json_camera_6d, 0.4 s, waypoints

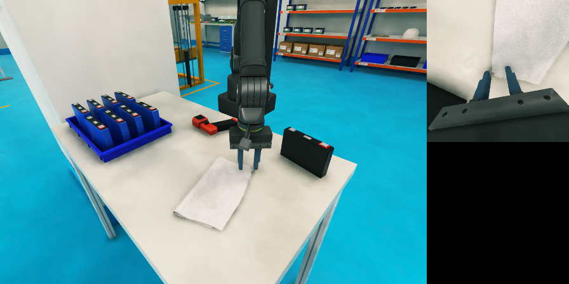R 104 68 641, 4 84 54, -100 2 3, 34. Camera 430, -4 -84 -54
{"arm": {"position": [0.104, 0.068, 0.641], "rotation": [-0.017, 0.540, -0.841, -0.999, 0.023, 0.035], "gripper": 0.034}}

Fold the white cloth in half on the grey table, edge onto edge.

{"arm": {"position": [0.103, 0.044, 0.625], "rotation": [-0.017, 0.540, -0.841, -0.999, 0.023, 0.035], "gripper": 0.039}}
